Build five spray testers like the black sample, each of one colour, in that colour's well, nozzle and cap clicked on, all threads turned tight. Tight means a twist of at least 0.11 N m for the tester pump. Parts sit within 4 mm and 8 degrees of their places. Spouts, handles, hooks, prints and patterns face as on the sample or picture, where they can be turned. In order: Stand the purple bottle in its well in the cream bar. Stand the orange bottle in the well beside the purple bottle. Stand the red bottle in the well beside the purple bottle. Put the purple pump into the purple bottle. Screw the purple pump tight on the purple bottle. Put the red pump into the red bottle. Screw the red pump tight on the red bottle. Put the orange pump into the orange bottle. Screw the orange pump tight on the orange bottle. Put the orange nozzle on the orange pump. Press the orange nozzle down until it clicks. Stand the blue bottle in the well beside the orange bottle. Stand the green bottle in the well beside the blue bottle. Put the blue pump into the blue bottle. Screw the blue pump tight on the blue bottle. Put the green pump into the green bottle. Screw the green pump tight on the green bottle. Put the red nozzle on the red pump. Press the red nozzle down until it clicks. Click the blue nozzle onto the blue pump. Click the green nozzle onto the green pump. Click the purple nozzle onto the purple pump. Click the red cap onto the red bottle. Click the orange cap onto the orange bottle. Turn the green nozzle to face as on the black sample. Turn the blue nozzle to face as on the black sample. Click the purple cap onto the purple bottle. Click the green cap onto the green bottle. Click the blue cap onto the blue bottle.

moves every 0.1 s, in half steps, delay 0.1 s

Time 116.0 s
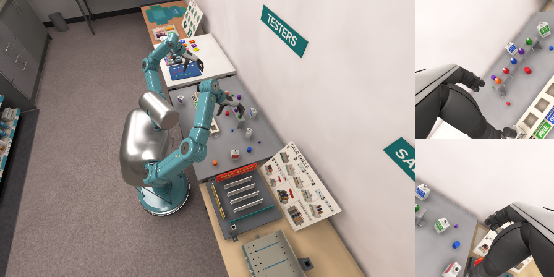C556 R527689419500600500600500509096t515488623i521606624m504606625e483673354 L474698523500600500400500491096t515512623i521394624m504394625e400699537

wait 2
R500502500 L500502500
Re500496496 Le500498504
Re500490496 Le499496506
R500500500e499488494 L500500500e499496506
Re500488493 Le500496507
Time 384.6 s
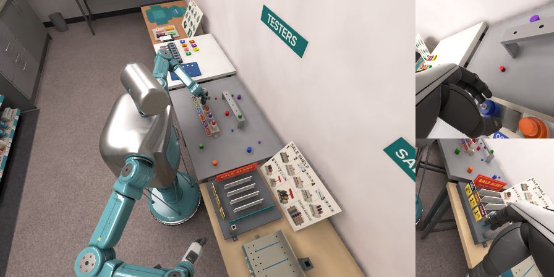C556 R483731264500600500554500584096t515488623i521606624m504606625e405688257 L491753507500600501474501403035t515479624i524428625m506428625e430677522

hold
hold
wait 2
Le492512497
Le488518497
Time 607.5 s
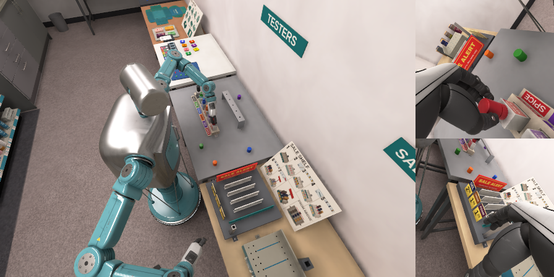C556 R483731264500600500554500584096t515488623i524605624m504606625e405688257 L507749457515599500485502599018t514471624i524437624m505438624e446677522

L501532503
hold
hold
L501522503
L501512503
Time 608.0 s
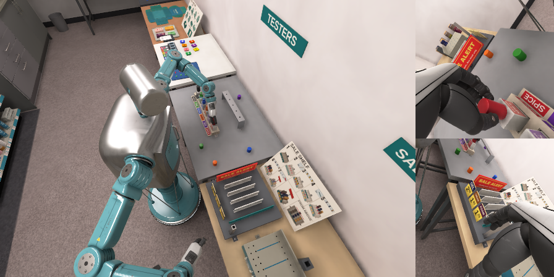C556 R483731264500600500554500584096t515488623i524605624m504606625e405688257 L507749457515599500485502599018t514471624i523437624m505438624e446678522

L501506503
L501502503
L501502503
hold
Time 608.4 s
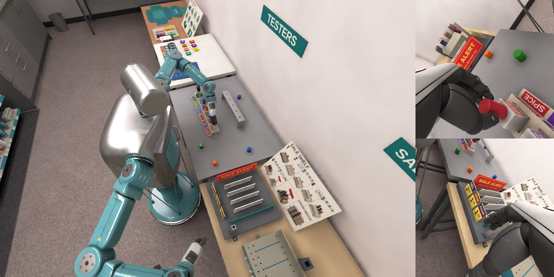C556 R483731264500600500554500584096t515488623i524605624m504606625e405688257 L507749458514599501485502599018t514470624i524437625m505437625e446677522

hold
L500502500t502484495i499507498m501508497
Lt500501500i500501500m500501500
L502500501i500499500m500499500
L502494501t500501500i500498500m499499500
L500480500499494502500t500501500i500497500m500498500
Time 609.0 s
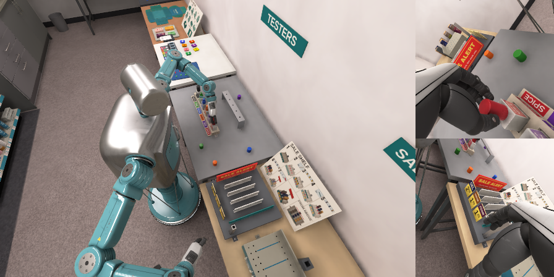C556 R483731264500600500554500584096t515488623i524605624m504606625e405688257 L507748458514599501485502599023t514473624i524435625m505436625e446677522

L502464497499488502500t500502500i500497500m500498500
L516450479499480502500t500509500i500492500m500491500
L529446457501474503500t501513500i500487500m501486500
L547460433500470504500t501513500i500487500m501486500
